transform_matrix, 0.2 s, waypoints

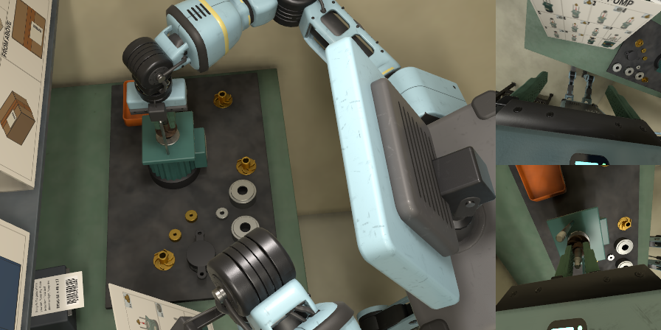R 510 -459 188, -2 -10 -99, -99 16 1, 19. L 442 121 460, 0 0 -100, 0 -100 0, 110. Base. Camera 488 421 1337, -9 -54 -84, -98 22 -4
right matrix: -0.158 -0.987 -0.024 0.510 -0.982 0.160 -0.101 -0.459 0.104 0.008 -0.995 0.188; gripper: 0.019
left matrix: 1.000 0.001 -0.001 0.442 0.001 -1.000 -0.002 0.121 -0.001 0.002 -1.000 0.460; gripper: 0.110
base: 0.000 0.000 0.000

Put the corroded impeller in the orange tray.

right matrix: -0.157 -0.987 -0.023 0.511 -0.982 0.159 -0.102 -0.461 0.104 0.006 -0.995 0.239; gripper: 0.009
